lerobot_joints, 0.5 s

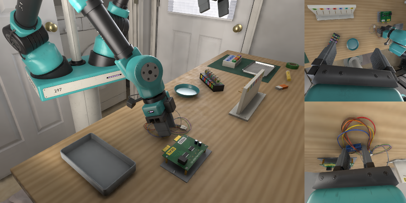R joints -18 53 104 -67 13 -132, 699 7 20, 33 21 -92, -52 85 1, 34. L joints -4 9 110 -15 35 -172, 572 317 323, 46 -20 -87, -8 -98 18, 94. Camera 1057 -340 406, -67 54 -51, 61 79 3
{"right_j1.pos": -17.7, "right_j2.pos": 53.4, "right_j3.pos": 104.5, "right_j4.pos": -67.3, "right_j5.pos": 13.5, "right_j6.pos": -132.1, "right_grip.pos": 36, "left_j1.pos": -4.2, "left_j2.pos": 8.5, "left_j3.pos": 110.4, "left_j4.pos": -14.5, "left_j5.pos": 34.8, "left_j6.pos": -172.5, "left_grip.pos": 100}

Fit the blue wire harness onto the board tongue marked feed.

{"right_j1.pos": -19.9, "right_j2.pos": 50.3, "right_j3.pos": 104.0, "right_j4.pos": -64.1, "right_j5.pos": 19.5, "right_j6.pos": -118.7, "right_grip.pos": 1, "left_j1.pos": -4.2, "left_j2.pos": 8.5, "left_j3.pos": 110.5, "left_j4.pos": -14.5, "left_j5.pos": 34.8, "left_j6.pos": -172.5, "left_grip.pos": 100}
